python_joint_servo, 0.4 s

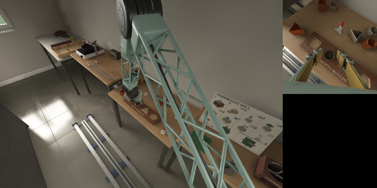R joints -38 57 108 -110 17 -34, 766 450 62, 45 0 -89, -1 -100 0, 66. Torso joints 159. Base. Head 14 45. Camera 59 231 889, 69 18 -70, 25 -97 0
arm.servo_j([-0.659, 0.988, 1.882, -1.922, 0.304, -0.593])
arm.gripper.move(0.066)
torso.move(0.159)
base.move(0.000, 0.000, 0.000)
head.move(0.250, 0.777)

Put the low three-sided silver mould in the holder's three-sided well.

arm.servo_j([-0.606, 0.963, 1.816, -1.490, 0.321, -0.933])
arm.gripper.move(0.077)
